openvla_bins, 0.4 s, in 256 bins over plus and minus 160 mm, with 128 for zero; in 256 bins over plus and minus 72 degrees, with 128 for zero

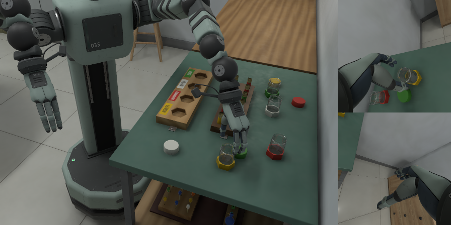R -296 7 768, -3 79 61, 48 55 -68, 81, tips 13 -10 103, 18 89 104, 3 90 105, -11 90 102. L 170 82 843, -3 79 61, -40 -57 72, 62, tips 13 -2 105, 20 -77 106, 5 -77 105, -9 -34 56. Base. Camera 667, 3 -79 -61

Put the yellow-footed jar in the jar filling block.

128 128 128 128 128 128 255 128 128 128 128 128 128 128 128 128 128 128 128 127 131 132 128 128 127 194 128 128 128 128 128 128 128 130 128 128 128 128 128 128 128
